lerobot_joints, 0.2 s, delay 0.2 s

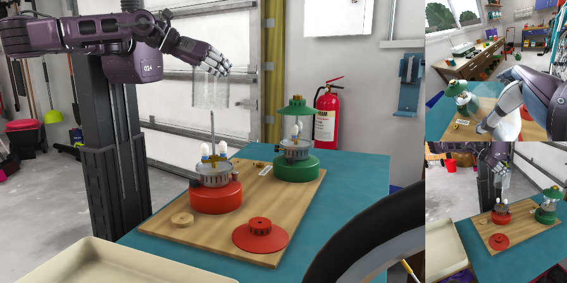R joints 91 84 -86 129 81 -35 76, 452 -179 1227, 11 76 -64, 99 -14 1, 81, tips 12 -20 98, 18 89 104, 2 87 106, -11 86 103, -23 82 89. Torso joints 803. Base. Camera 870 -968 1281, -46 84 -28, 88 47 -4
{"j1.pos": 90.6, "j2.pos": 84.1, "j3.pos": -86.4, "j4.pos": 128.7, "j5.pos": 80.9, "j6.pos": -34.7, "j7.pos": 76.3, "grip.pos": 100, "thumb_x.pos": 12.2, "thumb_y.pos": -19.9, "thumb_z.pos": 98.4, "index_x.pos": 17.9, "index_y.pos": 88.9, "index_z.pos": 104.3, "middle_x.pos": 2.5, "middle_y.pos": 86.5, "middle_z.pos": 105.6, "ring_x.pos": -10.6, "ring_y.pos": 86.0, "ring_z.pos": 102.7, "little_x.pos": -23.5, "little_y.pos": 81.7, "little_z.pos": 89.1, "t1.pos": 803.3, "forward.pos": 0.0, "left.pos": 0.0, "turn_left.pos": 0.0}

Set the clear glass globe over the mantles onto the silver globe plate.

{"j1.pos": 78.5, "j2.pos": 84.6, "j3.pos": -92.1, "j4.pos": 129.5, "j5.pos": 58.9, "j6.pos": -22.8, "j7.pos": 87.5, "grip.pos": 99, "thumb_x.pos": 13.0, "thumb_y.pos": -11.9, "thumb_z.pos": 101.4, "index_x.pos": 17.5, "index_y.pos": 78.2, "index_z.pos": 106.6, "middle_x.pos": 3.4, "middle_y.pos": 77.3, "middle_z.pos": 105.9, "ring_x.pos": -9.7, "ring_y.pos": 82.9, "ring_z.pos": 103.4, "little_x.pos": -23.8, "little_y.pos": 82.9, "little_z.pos": 87.9, "t1.pos": 803.4, "forward.pos": -0.1, "left.pos": 0.0, "turn_left.pos": 0.0}
